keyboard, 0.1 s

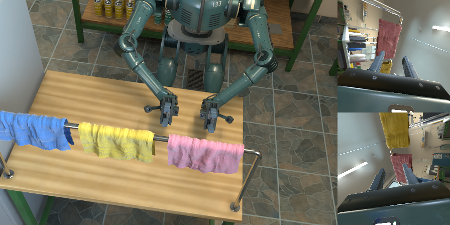R 72 1178 888, -10 -57 -81, -7 82 -57, 49. L 248 1183 873, -9 -57 -82, 7 -82 56, 49. Base. Camera 2210, 6 79 61, 100 -7 0

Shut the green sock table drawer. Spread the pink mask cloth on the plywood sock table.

B 2 1 0.0
